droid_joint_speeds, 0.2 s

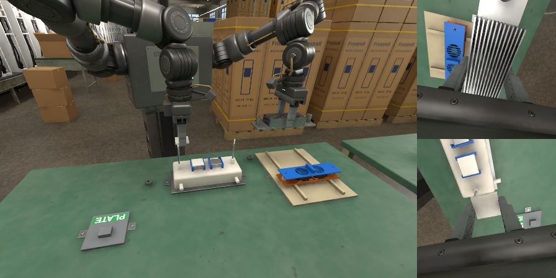R joints 118 15 -107 117 -70 20 119, 441 -102 194, 0 -1 -100, 96 -30 0, 39. L joints 123 32 -119 109 -72 23 55, 506 253 210, 0 0 -100, -95 31 0, 54. Torso joints 691. Base. Camera 919 -281 472, -76 43 -48, 48 88 2

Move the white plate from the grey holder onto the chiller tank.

[-0.01, -0.71, 0.03, -0.60, 0.10, 0.14, 0.15, 0.68, 0.00, 0.01, 0.00, 0.01, 0.00, 0.00, 0.00, 0.60, 0.001, 0.000, 0.000, 0.00]
